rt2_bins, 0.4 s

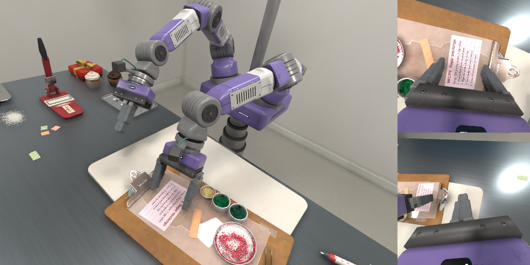R 726 30 130, 67 26 -69, 36 -93 0, 0. L 722 226 40, 43 8 -90, 19 -98 0, 86. Camera 971 472 499, -64 -48 -60, -67 74 12

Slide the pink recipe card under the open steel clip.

0 128 128 128 128 128 128 255 128 128 125 128 128 128 22
